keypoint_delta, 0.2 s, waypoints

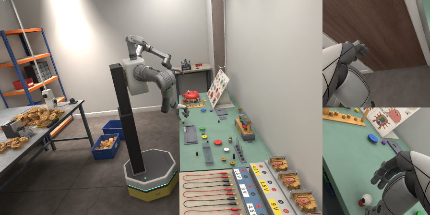R 69 749 1530, 5 100 3, 87 -6 48, 43, tips 14 21 134, 26 80 135, 7 80 135, -11 43 71. L 89 634 2335, 0 100 0, -90 0 -44, 104, tips 6 38 115, 25 -142 112, 7 -143 113, -11 -143 109. Base. Camera 807, -6 38 92, 99 15 0

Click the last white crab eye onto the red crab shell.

R499514500509500503496500499t501503500i500496500m500495500r500500500 L500500500t500501499i500500500m500500500r500500500 B500500500
